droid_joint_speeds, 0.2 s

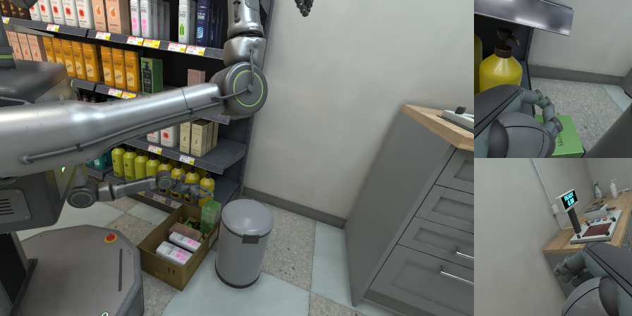R joints 100 13 86 19 -111 86, 712 9 1188, 46 72 -52, 86 -50 8, 114, tips 18 -13 147, 25 124 148, 5 125 149, -15 125 145, -33 123 122. L joints -2 3 101 5 -46 65, 611 240 302, 49 -57 -66, -69 -72 11, 0, tips 39 -93 113, 34 -131 144, 6 -48 76, -12 -45 70, -26 -45 65. Torso joints 335. Camera 303 -643 1045, 42 80 -44, 91 -40 13

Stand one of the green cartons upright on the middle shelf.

[0.00, 0.00, 0.00, 0.00, 0.00, 0.00, 0.00, 0.000, 0.000, 0.000, 0.000, 0.000, 0.000, 0.000, 0.000, 0.000, 0.000, 0.000, 0.000, 0.000, 0.000, 0.000, -0.13, 0.40, -0.34, 0.97, 0.91, -0.50, 1.00, 0.000, 0.000, 0.000, 0.000, 0.000, 0.000, 0.000, 0.000, 0.000, 0.000, 0.000, 0.000, 0.000, 0.000, 0.000, 0.000]
